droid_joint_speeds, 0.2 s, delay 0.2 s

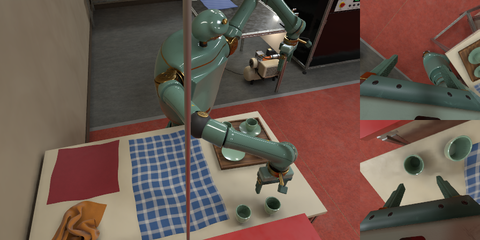R joints 113 32 -111 58 -103 97 -144, 650 -292 903, 0 1 -100, -66 -75 -1, 82. L joints 12 135 0 122 153 -80 46, 390 373 1031, 1 0 -100, 0 -100 0, 110. Torso joints 233. Base. Camera 734 -900 1774, -47 55 -69, 77 64 -2

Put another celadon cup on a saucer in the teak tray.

[-0.15, -0.14, 0.01, -0.37, 0.04, -0.04, -0.20, 0.25, 0.00, 0.00, 0.00, 0.00, 0.00, 0.00, 0.00, 0.00, 0.000, 0.000, 0.000, 0.00]
